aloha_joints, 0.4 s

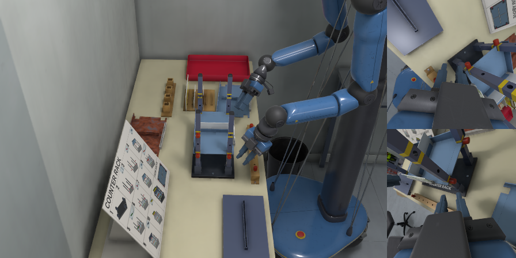R joints -2 -26 99 49 -41 -40, 375 -94 124, 58 52 -63, 35 -86 -38, 24. L joints 9 -17 105 9 -64 30, 422 238 130, 43 -7 -90, 58 -74 34, 24. Torso joints 831. Base. Camera 717 1419 1246, -7 -77 -63, -100 10 0
[0.152, -0.289, 1.829, 0.152, -1.110, 0.526, 0.25, -0.039, -0.458, 1.729, 0.862, -0.707, -0.690, 0.26, 0.831, 0.000, 0.000, 0.000]

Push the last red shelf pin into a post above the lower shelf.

[-0.122, -0.356, 1.813, -0.227, -1.060, 0.874, 0.25, -0.456, -0.499, 1.766, 0.119, -0.516, 0.064, 0.26, 0.831, 0.000, 0.000, 0.000]
